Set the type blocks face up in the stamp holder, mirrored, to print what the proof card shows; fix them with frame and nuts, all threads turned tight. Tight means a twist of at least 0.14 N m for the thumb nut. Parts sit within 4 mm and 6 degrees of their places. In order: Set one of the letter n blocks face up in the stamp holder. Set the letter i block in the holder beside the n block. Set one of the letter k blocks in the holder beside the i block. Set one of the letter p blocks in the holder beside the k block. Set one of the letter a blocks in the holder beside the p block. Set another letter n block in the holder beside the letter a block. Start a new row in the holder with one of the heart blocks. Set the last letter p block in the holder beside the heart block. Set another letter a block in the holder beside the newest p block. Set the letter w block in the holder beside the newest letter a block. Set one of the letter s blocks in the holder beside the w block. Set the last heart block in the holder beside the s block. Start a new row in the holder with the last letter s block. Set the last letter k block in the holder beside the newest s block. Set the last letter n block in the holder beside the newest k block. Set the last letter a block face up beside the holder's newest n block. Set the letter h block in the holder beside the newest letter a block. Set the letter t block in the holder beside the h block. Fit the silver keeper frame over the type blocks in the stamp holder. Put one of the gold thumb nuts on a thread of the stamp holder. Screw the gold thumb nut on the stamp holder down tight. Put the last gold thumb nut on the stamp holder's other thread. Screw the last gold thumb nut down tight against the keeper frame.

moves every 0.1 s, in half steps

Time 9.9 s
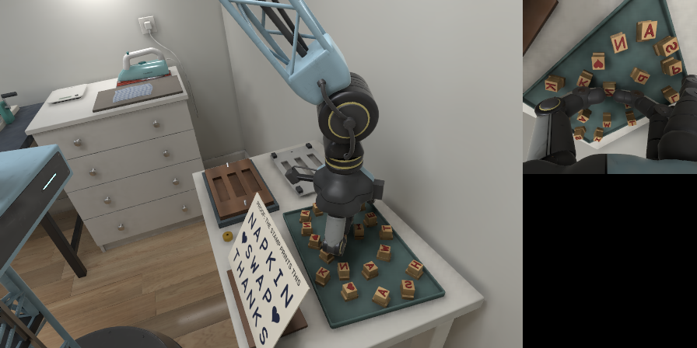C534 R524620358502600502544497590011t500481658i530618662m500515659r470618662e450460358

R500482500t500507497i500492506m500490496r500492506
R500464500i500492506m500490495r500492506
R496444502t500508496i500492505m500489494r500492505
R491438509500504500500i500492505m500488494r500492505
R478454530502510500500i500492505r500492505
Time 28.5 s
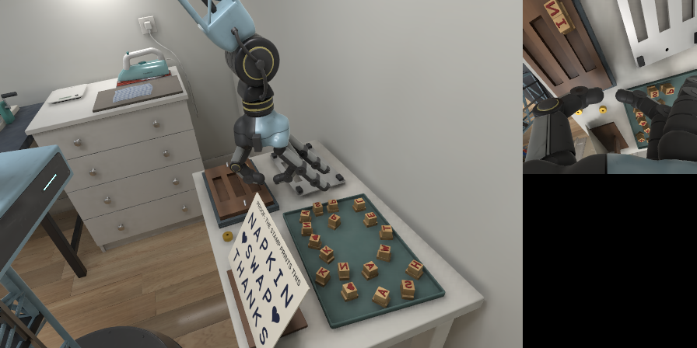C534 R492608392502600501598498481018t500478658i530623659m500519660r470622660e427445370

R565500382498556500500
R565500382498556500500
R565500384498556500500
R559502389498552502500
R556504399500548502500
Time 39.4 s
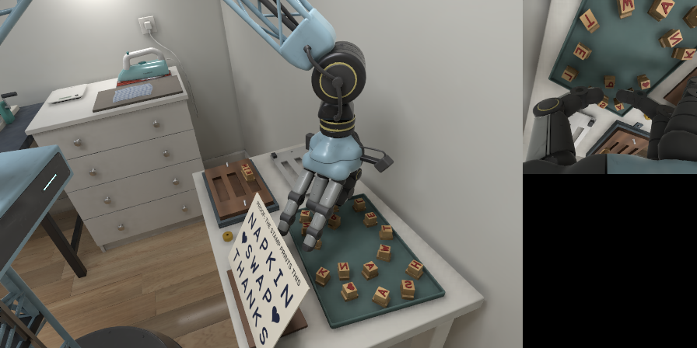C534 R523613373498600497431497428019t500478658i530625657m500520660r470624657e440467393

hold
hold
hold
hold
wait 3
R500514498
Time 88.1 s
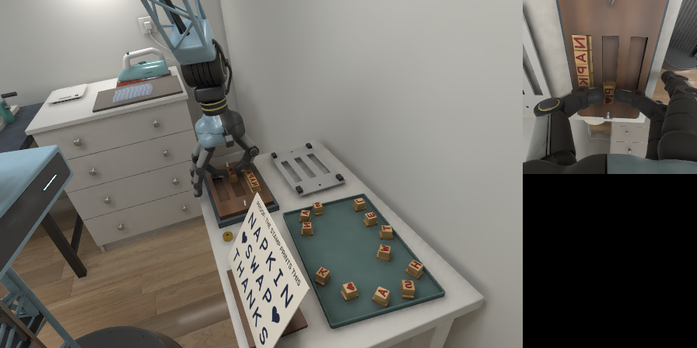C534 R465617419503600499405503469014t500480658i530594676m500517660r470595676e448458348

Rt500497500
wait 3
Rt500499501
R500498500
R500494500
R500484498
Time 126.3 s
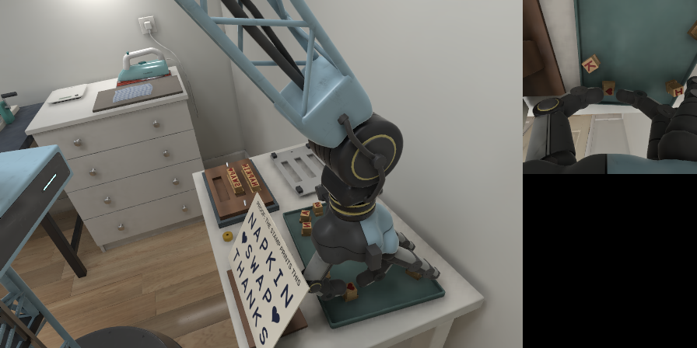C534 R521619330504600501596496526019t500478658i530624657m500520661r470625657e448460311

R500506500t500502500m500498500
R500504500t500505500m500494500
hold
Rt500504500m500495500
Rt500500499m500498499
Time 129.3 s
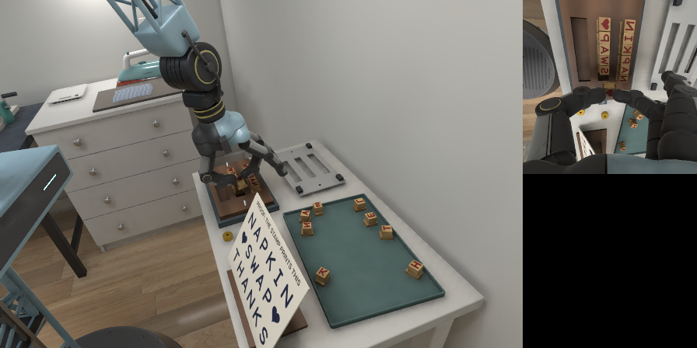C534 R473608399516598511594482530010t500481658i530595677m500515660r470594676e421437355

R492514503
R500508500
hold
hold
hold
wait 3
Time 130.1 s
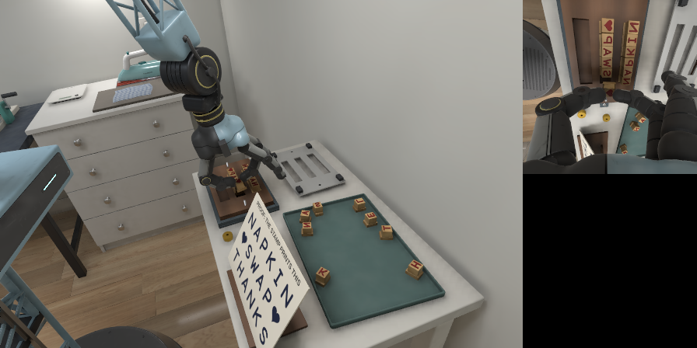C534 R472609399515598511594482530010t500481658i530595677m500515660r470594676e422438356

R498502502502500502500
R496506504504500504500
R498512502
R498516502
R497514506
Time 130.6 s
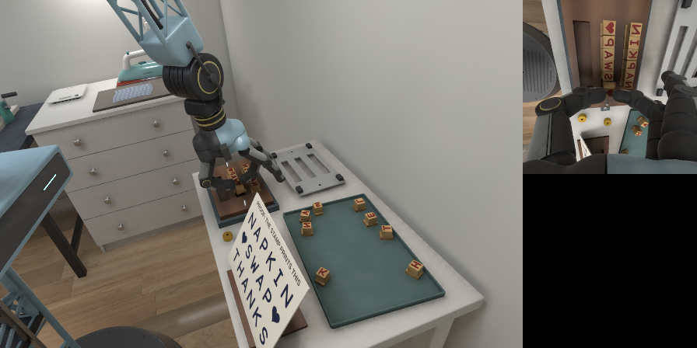C534 R472612400514598513594483530010t500481658i530595677m500515660r470594676e425440355

R499512506
R498510504
R498510502
R496508498
R496504496498502502500
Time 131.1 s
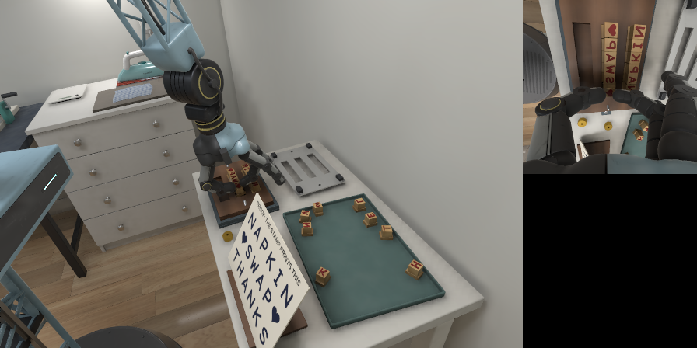C534 R471614401514598513594483529010t500481658i530595677m500515660r470594676e427441358

R498502498493500507500
R502504502487500513500
R504506504485500515500
R504506504487500513500
R504506504491498509500
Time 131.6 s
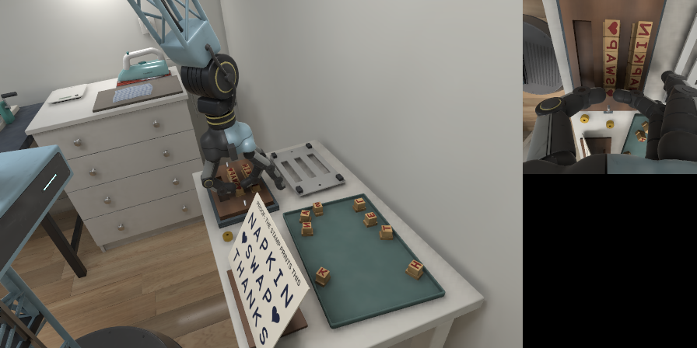C534 R471615401504600503595495530010t500482658i530595677m500515660r470594676e431444358

R502506502
hold
hold
hold
Rt500503498m500495498
Rt500499500m500499500
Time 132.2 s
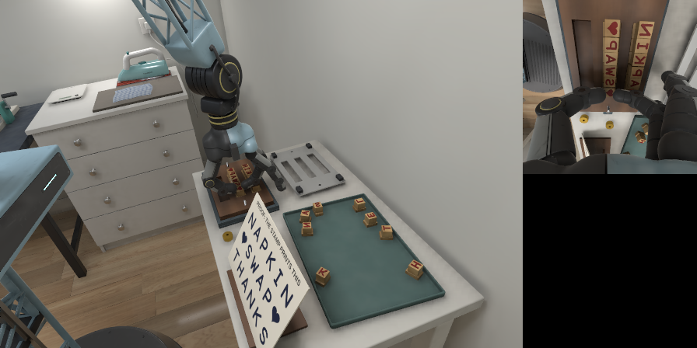C534 R472616401503600502595497531010t500481658i530595677m500515660r470594676e432445359

Rm500501500
Rt500499500
Rt500498500m500502500
Rt500497500i500510495m500504500r500510495
Ri500517491r500516491
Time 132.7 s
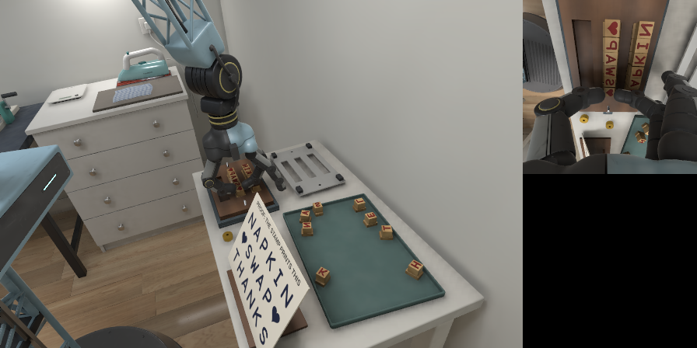C534 R472616401503600502595497531014t500480658i530597676m500517661r470596675e432445359

Ri500517490r500516491
Ri500513491r500512493
Ri500508494r500508496
Rm500501500r500506496
hold
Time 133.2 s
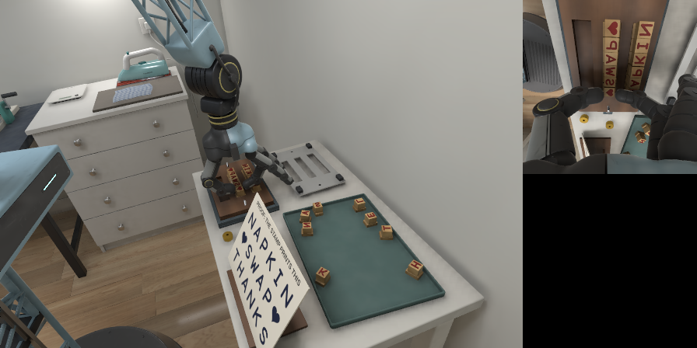C534 R472616401503600502595497531018t500478658i530617664m500519660r470616664e432445359

R500498500
R500496500
R500488500i500501499r500502499
R500474500i500504496r500505497
R504462498500498500500i500506495r500506496
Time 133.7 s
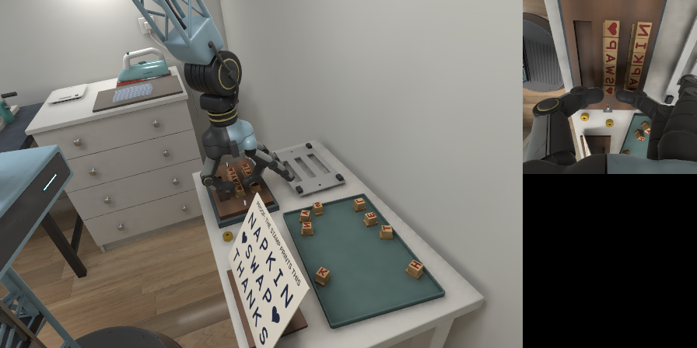C534 R472613401503600502595497531018t500478658i530618662m500520660r470619662e431444358

R508460495500492500500r500504496e483484467
R523470490500478500500i500504497r500502498e501494460
R545484482500460500500r500504497
R564496475500442500500i500501499r500503497
R578500469500430500500r500503497
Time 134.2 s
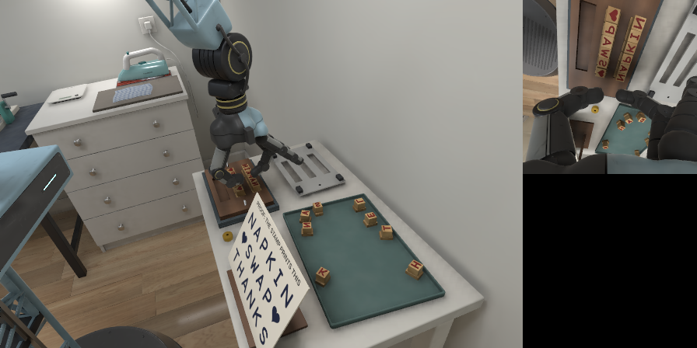C534 R480607398503600502583497555019t500478658i530624657m500520660r470623658e432444348

R586500467500422500500
R587498465500420500500
R587500465500418500500r500501499
R587500465500418498500e552552423
R584502467500422498500
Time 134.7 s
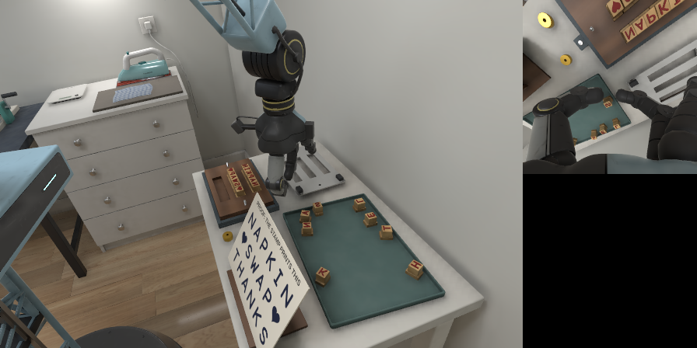C534 R502607390500600503526497596019t500478658i530624657m500520660r470624657e446455329

R580502467500428498500
R564510475500440498500
R545522482500458498500
R523530490500478498500
R510526497500492498500
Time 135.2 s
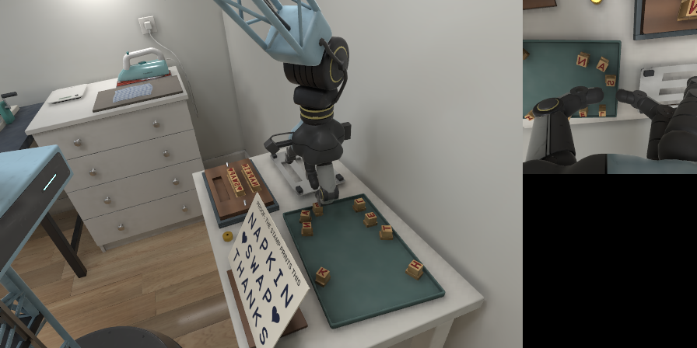C534 R516611384500600503480497598019t500478658i530624657m500520660r470625657e455467318

R500516500
hold
hold
R500500500
hold
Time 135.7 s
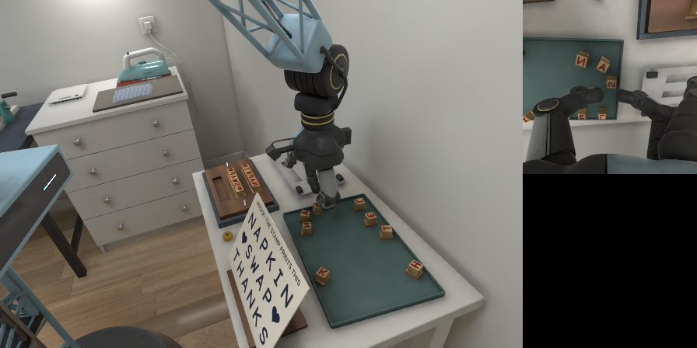C534 R516613384500600503480498598019t500478658i530624657m500520660r470625657e456468319

hold
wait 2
R498510504
R497522506502498502500
R497526506
R498522502
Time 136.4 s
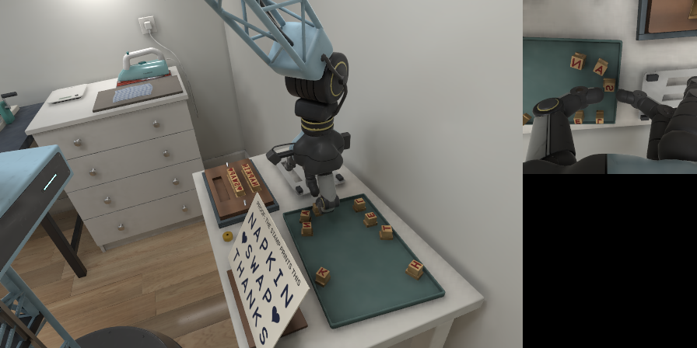C534 R516617385499600503479497598019t500478658i530624657m500520660r470625657e458470319

R498516500
R500514500
R500510500
R500506500t500502500m500498500
Rt500505500m500495500
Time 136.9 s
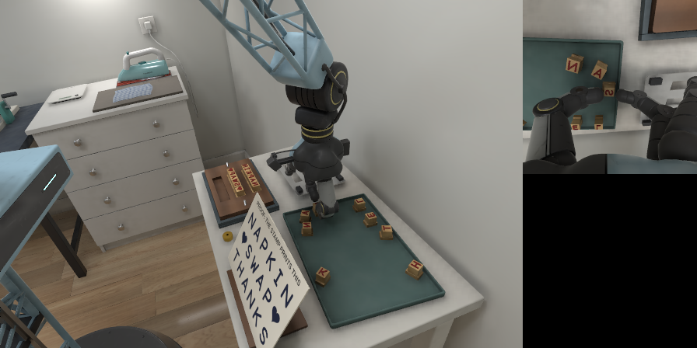C534 R515620385499600503479496598018t500478658i530624657m500519660r470625657e459472320

Rm500495500
R500500500t500504500m500495500
Rt500500499m500498499
Rt500502498i500497503m500494497r500497503
Rt500505496i500493506m500490494r500493506
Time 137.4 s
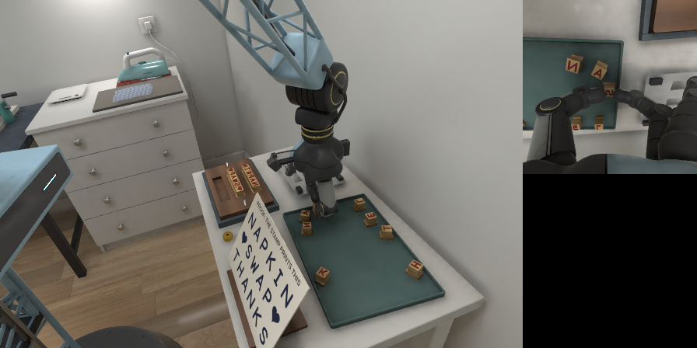C534 R516620385500600504479496598011t500481658i530624658m500515660r470623658e459472320

Rt500507496i500493506m500489494r500493506
R500498500t500508496i500492506m500488494r500492506
R500482500i500492506r500492506e493494491
R498462500i500492506r500492506
R496438500500498500500i500492505r500492505
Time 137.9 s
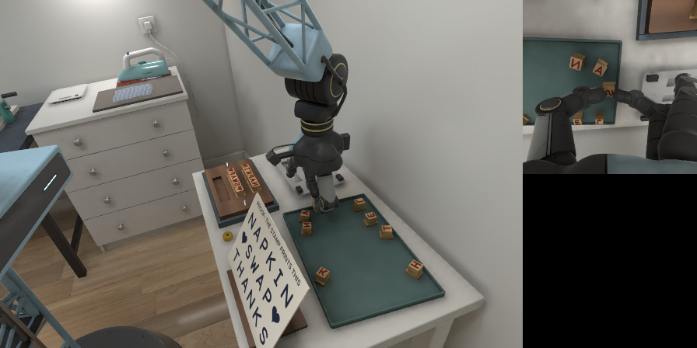C534 R515615385500600504479496598010t500481658i530611668m500515660r470611668e458470318

R489428507500492500500t500507496i500492505r500492505
R467444519498474500500i500492505m500489494r500492505
R441468533494452499500i500492505r500492505
R412490551492428497500i500494503r500493504e484478519
R389498563492412495500e486478525
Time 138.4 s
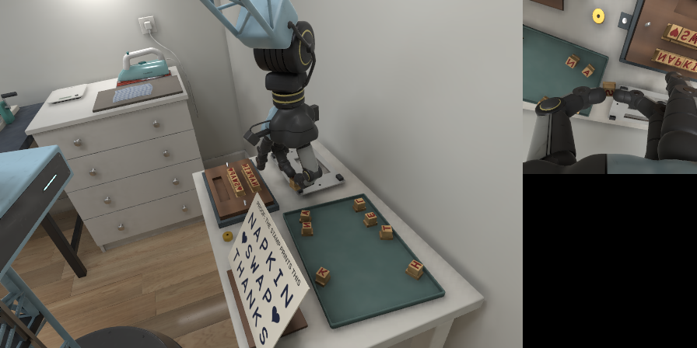C534 R501606393501600500442501582010t500481658i530599675m500515660r470600675e451461320

R377500568491404493500e485476531
R375498568491402493500i500497501r500498501
R375500570493402493500i500496501
R377500568497402490500
R383502562499408490500e487486533
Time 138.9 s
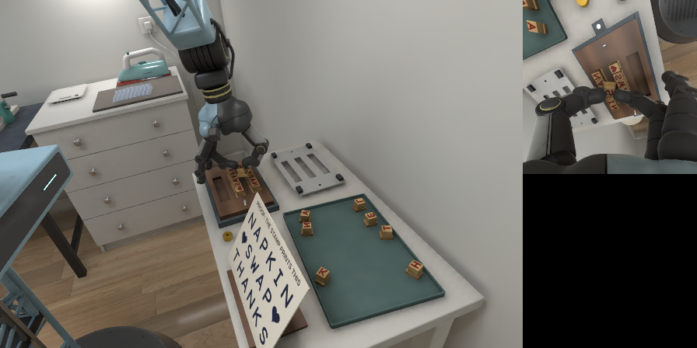C534 R473605409510600498402510516010t500481658i530595676m500515660r470598676e446455330

R396504557499418492500
R425510542500440496500
R452516528502462498500
R477518512502482500500
R492514503
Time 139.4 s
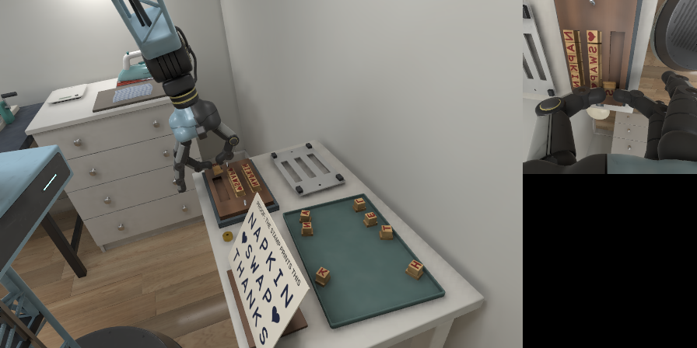C534 R455609418514599504406515469010t500481658i530595676m500515660r470597676e446455336

hold
R500502500
hold
hold
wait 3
R496504500498500500500
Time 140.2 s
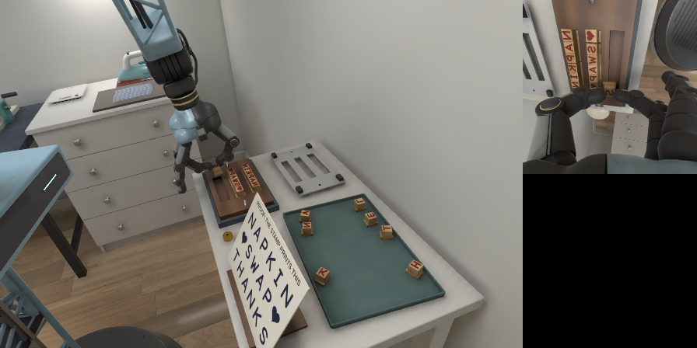C534 R455609418514599504406514469010t500481658i530595676m500515660r470597676e447455337

R492510503
R492518505498500498500
R496524502
R498522502
R500516502
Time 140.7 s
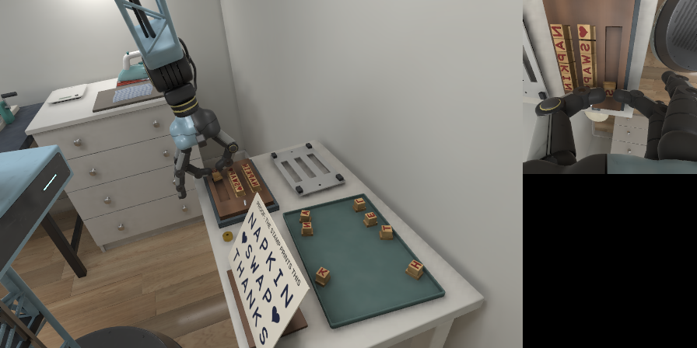C534 R454614419514599503406514469010t500481658i530595676m500515660r470597676e449457341

R498506500
R494502499500500502500
R498502498497500508500
R502504502495500514500
R504506504495500516500
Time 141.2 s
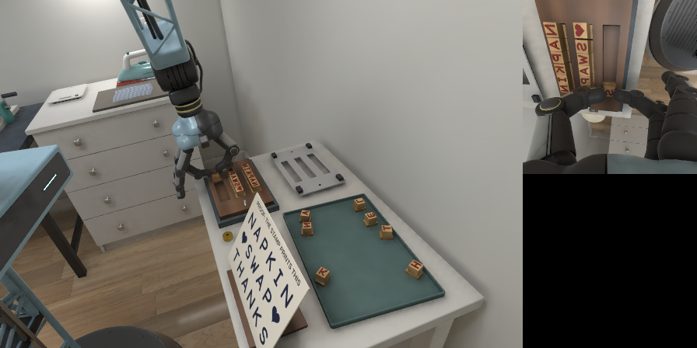C534 R454615419508600501405508469010t500481658i530595676m500515660r470597676e452460340

R504506504497500512500
R502506504499500508500
hold
R500504500
R500502500
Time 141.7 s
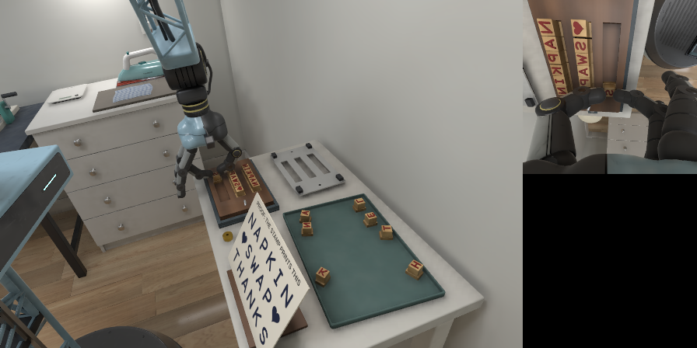C534 R454616420503600500405503469010t500481658i530595676m500515660r470597676e455465338

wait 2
Rt500505497m500492496
Rt500502499m500497499
Rt500499500m500501500
hold
Rt500498500
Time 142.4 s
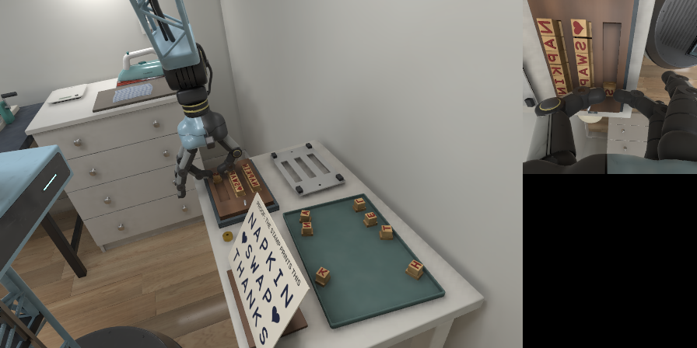C534 R454616420503600500405503469011t500481658i530595676m500515660r470597676e456465338

Rt500498500i500502499m500503500r500502499
Rt500497500i500514493m500504500r500514492
Ri500516491r500516490
Ri500514492r500514491
Ri500509494
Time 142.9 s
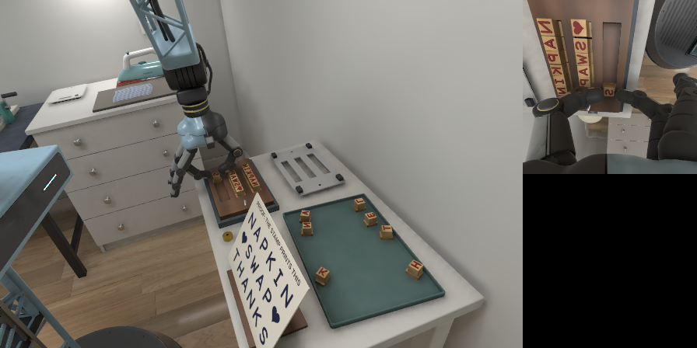C534 R454616420503600500405503469018t500478658i530609668m500519660r470612667e455465338

Rr500504497
Ri500503498
R500498500
R500496500
R500492500i500503499r500502498
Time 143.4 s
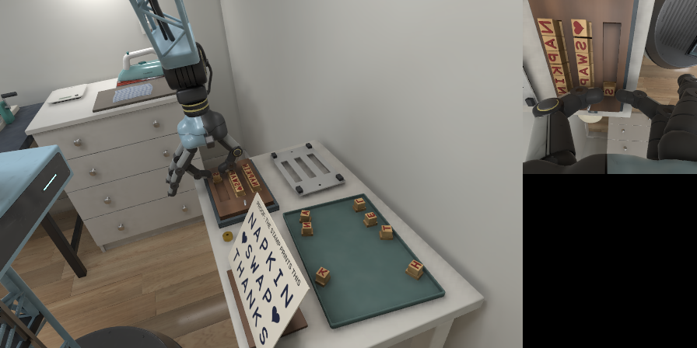C534 R454616420503600500405503469018t500478658i530615664m500520660r470616664e455465338

R500482500i500506496r500505496
R502468498i500507495r500507495
R508460495498504500500i500505495r500506495e484482479
R522460494498512500500i500504496r500504497e486484477
R551476488498530500500e494494480
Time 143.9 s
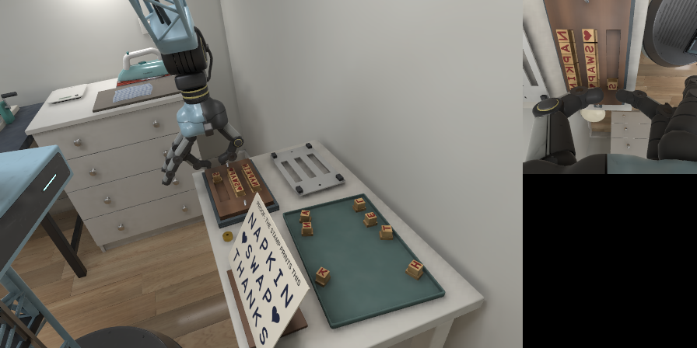C534 R457608419503600499403503474019t500478658i530623658m500520660r470624658e452461334

R583490479498548500500e503502484
R610500469498566500500e509512485
R623500462498576500500e511514485
R623500456496580502500
R616500448496580502500i500501500
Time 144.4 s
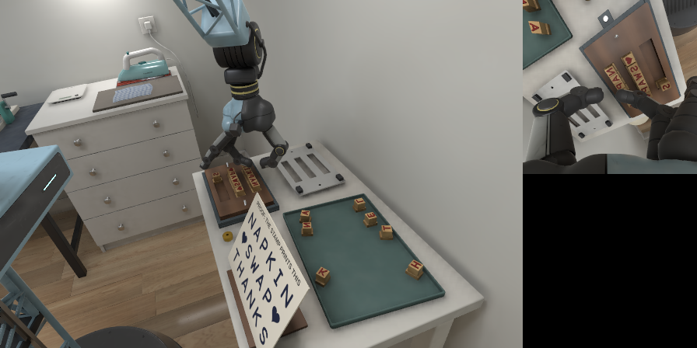C534 R485607410499600495407501535019t500478658i530624657m500520660r470624657e454463330

R606500443496580500500
R595498434498580500500
R582498425498578502500e504508474
R571500416498578502500e501506466
R556502405498578502500
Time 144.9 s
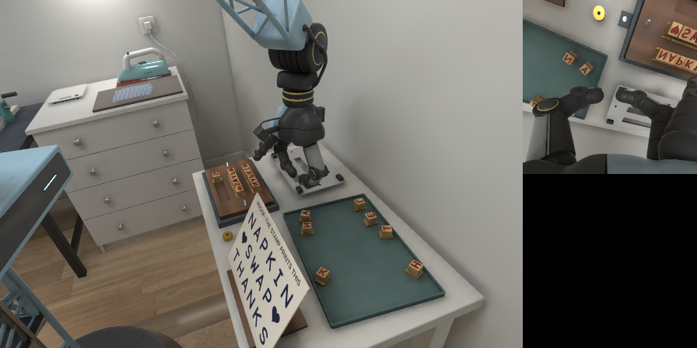C534 R508607391494600495453501588019t500478658i530625657m500520660r470624657e456466324

R544500400498580502500
R531500389500580504500
R522500380500580504500
R509500371500578504500
R501500369500578504500
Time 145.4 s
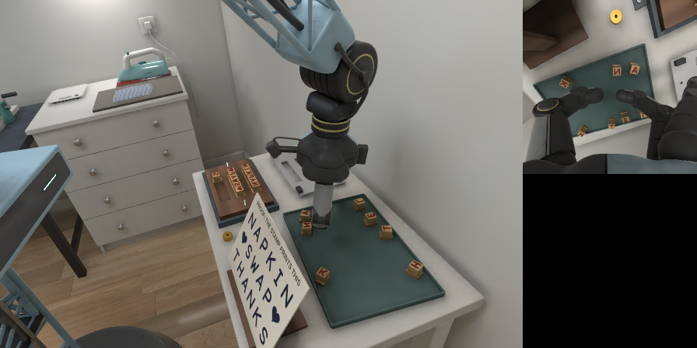C534 R514608365489599501516501599019t500478658i530625657m500520660r470624657e450462313

R495502372500574502500e463480441
R492506382502566502500e467486445
R493518412502548502500e481496459
R495526444500530502500e496506476
R498528476500514502500
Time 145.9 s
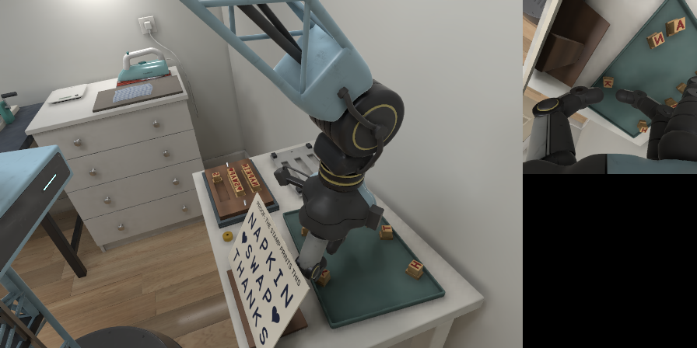C534 R512611339490599508563500578019t500478658i530625657m500520660r470624657e444460301

R499522490
R500512498
hold
hold
R500500500
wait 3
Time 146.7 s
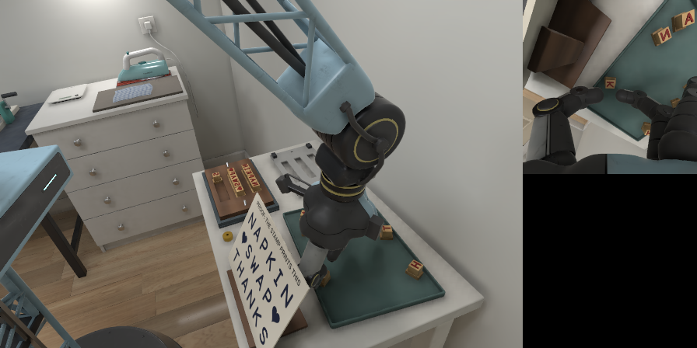C534 R512614338490599508564500577019t500478658i530625657m500520660r470624657e446462300

R496518504
R495534508
R495534508
R498518504
R498510500
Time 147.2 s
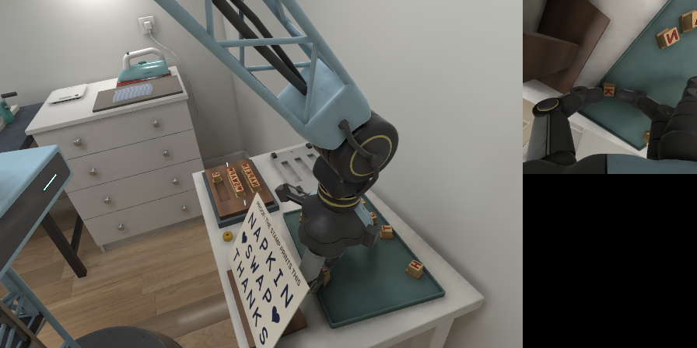C534 R511619340489599508563500577019t500478658i530625657m500520660r470624657e448465301

Rt500502500m500498500
R500504500t500505500m500494500
hold
Rt500504500
Rt500499499m500499499
Rt500502498i500498502m500494497r500499501
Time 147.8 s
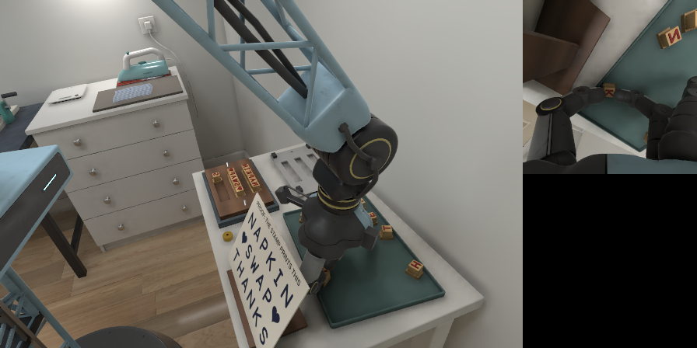C534 R511620339490599508564500577011t500481658i530625657m500515661r470624657e449465301

Rt500504497i500494505m500490495r500495504
Rt500507496i500493506m500489494r500491507
R500496500i500493506r500492506
R500482500t500508496i500492506m500488494r500492506
R498462500i500492506r500492505
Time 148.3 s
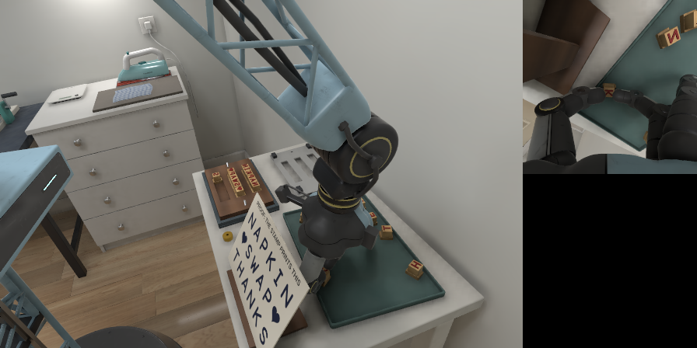C534 R511619339489599508563500577010t500481658i530616664m500514660r470615665e448464301

R496440502502496500500i500492506r500492505
R495430510500490500500i500492505r500492505
R486444529498474500500i500494504m500489494r500492505
R476468552498456502500t500507496i500498501r500492505
R462490577496434502500i500497502r500491504
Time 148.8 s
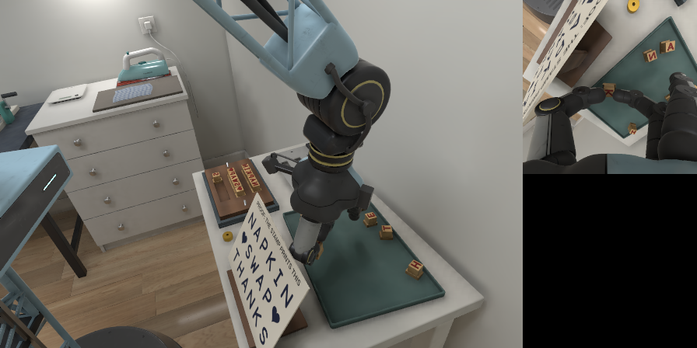C534 R508606345489599506549500587010t500481658i530606671m500514660r470602673e442457303

R452498594494418502500r500494503e515500541
R445500607494410502500m500490495r500495502e518502549
R442500605494408500500i500499500e516500553
R440500601494408498500e511496557
R434498600494408499500e507494558
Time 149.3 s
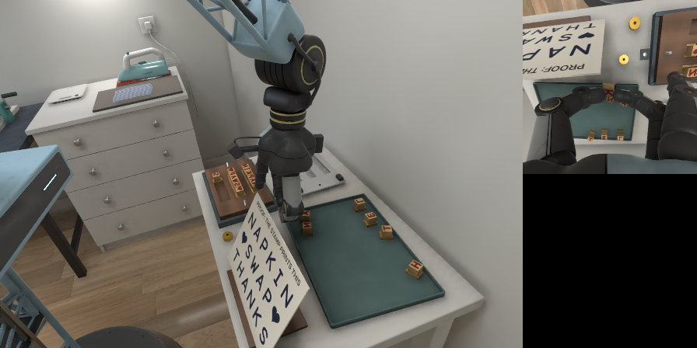C534 R495606370489599491473506596010t500481658i530603673m500514660r470595676e445456316

R432500598494408499500i500497501e505492558
R430500594494408497500i500496502e501490558
R425500592496408494500i500495502
R421500591498408494500i500495502
R419500587498408496500
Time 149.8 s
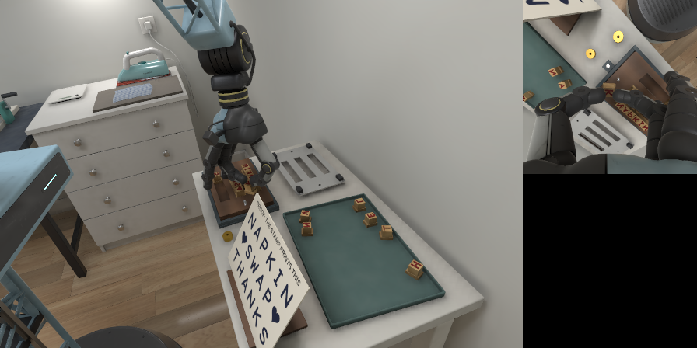C534 R476606394504598483411512545010t500481658i530597675m500514660r470595676e445453331

R419500583498410496500e494492547
R422500579500414494500e493494539
R429502568501422494500
R448510548502442496500
R467516533502464500500
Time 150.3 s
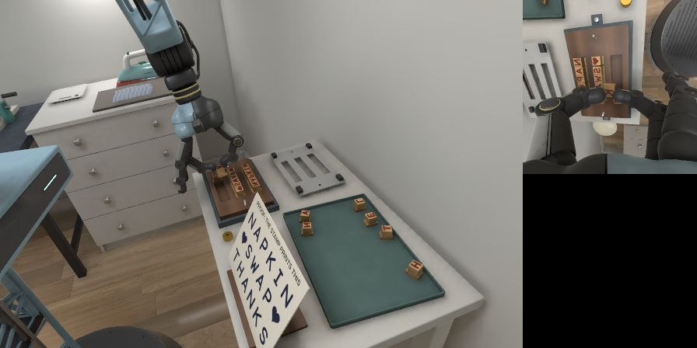C534 R459606411518598489403516479010t500481658i530596676m500514660r470595676e443452342

R485518513502484500500
R496514504
hold
R500502500
hold
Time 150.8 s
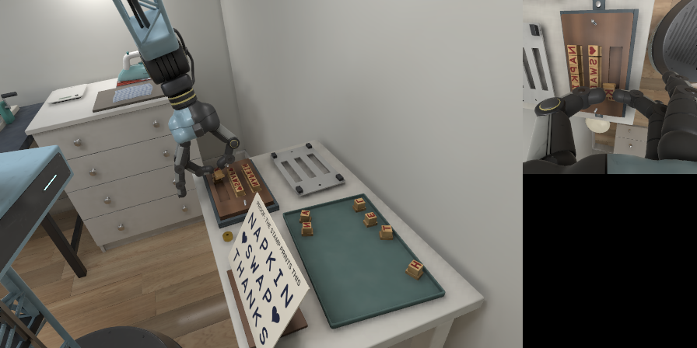C534 R456609414520598492406516469010t500481658i530596676m500514660r470595676e445454344

hold
hold
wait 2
R496506500496500498500
R492512503492498497500
R492520505494498497500
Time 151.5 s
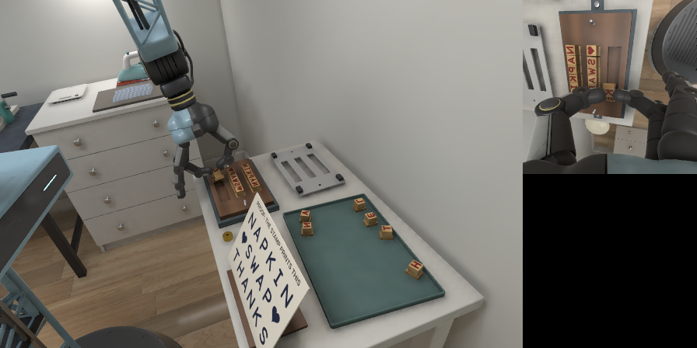C534 R456610414521597490407516468010t500481658i530596676m500514660r470595676e445454347

R498524502
R500520500
R500514502
R496508500
R494504499498500500500
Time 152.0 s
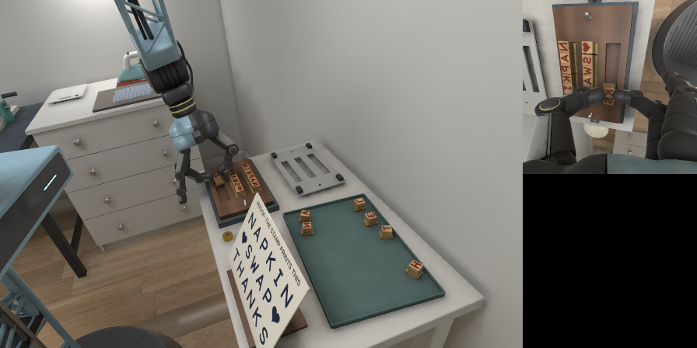C534 R455615415521597489407517468010t500481658i530596676m500514660r470595676e448457350

R496502500497500508500
R502504502495500516500
R506506501494500519500
R506506503493500517500
R502504506497500510500
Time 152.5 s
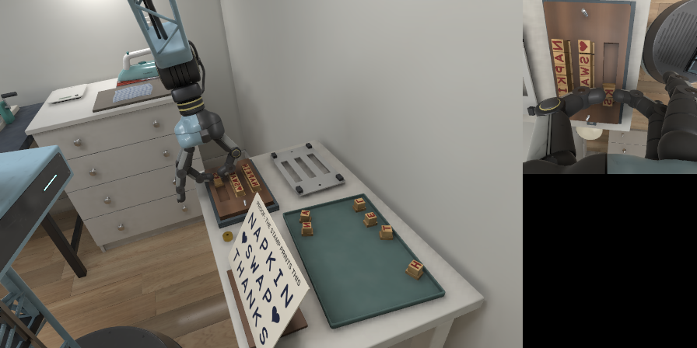C534 R455616415512598485406506467010t500481658i530596676m500514661r470595676e452462348

R502506502i500499501
R500504500t500506496m500491495
R500502502500500500500
Ri500499500
hold
